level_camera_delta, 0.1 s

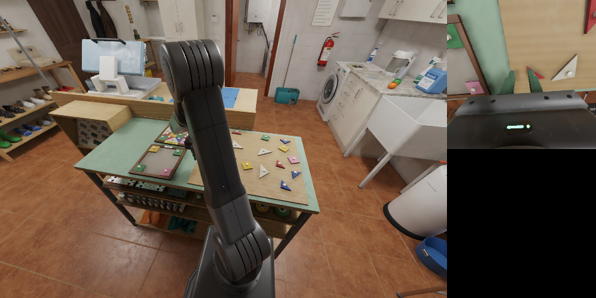R -127 583 577, 0 100 1, 98 1 -21, 28. Base. Head 11 42. Camera 666, 0 67 74, 100 0 0

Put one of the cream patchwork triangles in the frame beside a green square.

R547501477500499500500 B500500500
